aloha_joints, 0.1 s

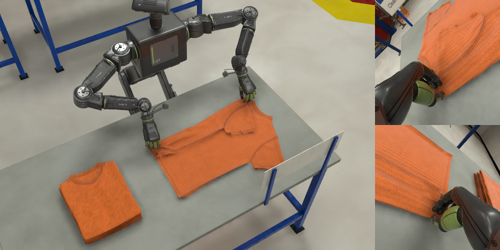R joints 82 63 -101 126 41 -72 87, 437 -246 19, -4 2 -100, 98 -21 -4, 7, tips 15 36 124, 21 58 125, 4 57 125, -13 53 122, -28 55 109. L joints 99 79 -120 127 -134 54 -114, 410 321 21, -5 0 -100, -100 -4 5, 13, tips 15 -32 125, 20 -61 125, 4 -61 125, -13 -61 121, -27 -63 110. Torso joints 355. Base. Camera 1654 -742 1721, -56 31 -77, 50 86 -1
[1.735, 1.383, -2.099, 2.209, -2.338, 0.940, -1.985, 0.14, 0.015, -0.032, 0.125, 0.020, -0.061, 0.125, 0.004, -0.061, 0.125, -0.013, -0.061, 0.121, -0.027, -0.063, 0.110, 1.430, 1.098, -1.761, 2.195, 0.714, -1.251, 1.515, 0.07, 0.015, 0.036, 0.124, 0.021, 0.058, 0.125, 0.004, 0.057, 0.125, -0.013, 0.053, 0.122, -0.028, 0.055, 0.109, 0.355, 0.000, 0.000, 0.000]

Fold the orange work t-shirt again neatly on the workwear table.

[1.737, 1.392, -2.099, 2.202, -2.326, 0.928, -2.012, 0.14, 0.015, -0.033, 0.125, 0.020, -0.061, 0.126, 0.004, -0.061, 0.125, -0.013, -0.061, 0.121, -0.027, -0.063, 0.110, 1.423, 1.101, -1.761, 2.218, 0.701, -1.271, 1.539, 0.07, 0.016, 0.036, 0.123, 0.021, 0.057, 0.125, 0.004, 0.057, 0.125, -0.013, 0.053, 0.122, -0.028, 0.055, 0.109, 0.355, 0.000, 0.000, 0.000]
